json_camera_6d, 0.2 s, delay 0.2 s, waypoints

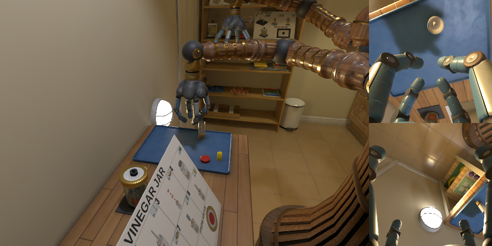R 277 -433 1207, 2 87 49, -50 44 -75, 195, tips 0 -110 179, 109 0 179, 0 109 179, -109 0 179. L 33 -21 909, 1 87 49, 97 -12 19, 44, tips 0 32 178, 31 0 178, 0 -31 178, -31 0 178. Base. Camera 586, -2 -87 -50
{"right": {"position": [0.277, -0.433, 1.207], "rotation": [0.868, 0.229, -0.440, -0.496, 0.437, -0.750], "gripper": 0.195, "thumb": [0.000, -0.110, 0.179], "index": [0.109, 0.000, 0.179], "middle": [0.000, 0.109, 0.179], "ring": [-0.109, 0.000, 0.179]}, "left": {"position": [0.033, -0.021, 0.909], "rotation": [-0.223, -0.477, 0.850, 0.975, -0.117, 0.190], "gripper": 0.044, "thumb": [0.000, 0.032, 0.178], "index": [0.031, 0.000, 0.178], "middle": [0.000, -0.031, 0.178], "ring": [-0.031, 0.000, 0.178]}, "base": [0.000, 0.000, 0.000]}

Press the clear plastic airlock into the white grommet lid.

{"right": {"position": [0.277, -0.433, 1.206], "rotation": [0.868, 0.231, -0.439, -0.496, 0.437, -0.750], "gripper": 0.195, "thumb": [0.000, -0.110, 0.179], "index": [0.109, 0.000, 0.179], "middle": [0.000, 0.109, 0.179], "ring": [-0.109, 0.000, 0.179]}, "left": {"position": [0.065, -0.038, 0.947], "rotation": [-0.274, -0.473, 0.837, 0.962, -0.147, 0.231], "gripper": 0.046, "thumb": [0.000, 0.033, 0.179], "index": [0.032, 0.000, 0.178], "middle": [0.000, -0.032, 0.179], "ring": [-0.033, 0.000, 0.179]}, "base": [0.000, 0.000, -0.001]}
